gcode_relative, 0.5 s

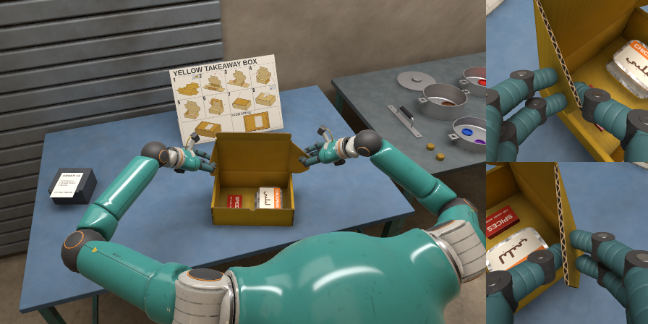R 554 -136 194, 59 50 -63, 64 -77 0, 2, tips 0 -7 145, 12 9 147, -12 14 146. L 603 153 193, 42 -64 -65, -85 -53 -3, 3, tips 0 9 144, 12 -15 147, -12 -7 146. Base. Camera -307 228 1029, 72 -14 -68, -22 -98 -3

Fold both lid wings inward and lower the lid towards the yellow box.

T1 G91 G1 X-0.4 Y1.3 Z0.9 A0.0 B0.0 C-0.6 S0.0
T1 M100 (thumb) 0.0 2.8 -1.1
T1 M100 (index) 0.0 -1.8 -1.0
T1 M100 (middle) 0.0 -2.3 -1.1
T2 G91 G1 X0.3 Y-2.1 Z0.5 A0.0 B0.0 C0.0 S0.0
T2 M100 (thumb) 0.0 -2.4 -0.9
T2 M100 (middle) 0.0 1.9 -0.9
